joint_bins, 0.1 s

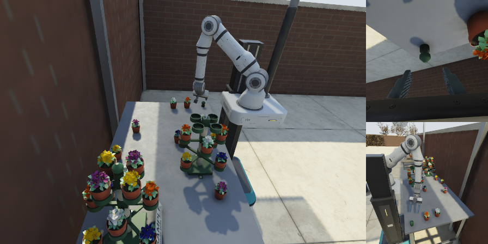R joints 121 47 134 -97 45 1, -261 -233 846, -64 29 -71, -42 -91 -1, 60. Torso joints 561. Base. Camera 1070 -534 1506, -83 10 -55, 8 99 7

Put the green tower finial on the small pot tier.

134 131 126 120 129 130 138 128 128 128 128
